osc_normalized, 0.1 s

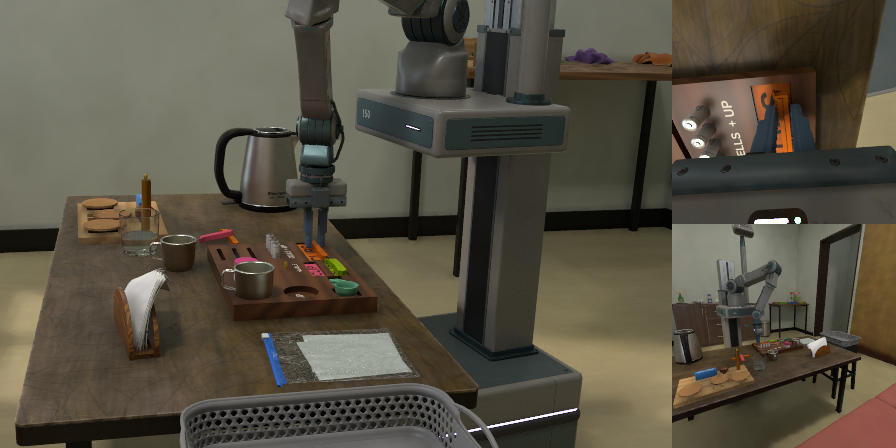R 330 48 43, 0 0 -100, -99 16 0, 14. Base. Camera 985 1555 512, -41 -88 -26, -91 41 4

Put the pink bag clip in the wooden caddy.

[0.004, -0.005, 0.090, 0.000, -0.001, 0.007, 0.55, 0.000, 0.000, 0.000]
